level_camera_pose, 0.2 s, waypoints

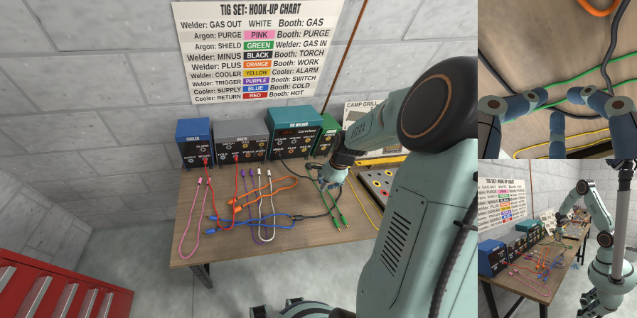R 355 592 417, 7 99 8, 68 -11 73, 25, tips 0 -20 146, 18 10 147, -17 10 147. Base. Head -8 46. Camera 685, 0 72 69, 100 0 0
R589648354507599508568489573025t500500500i500500500m500500500 B500500500 E500500

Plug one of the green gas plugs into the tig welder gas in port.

R597649345506600501588494548025t500499500
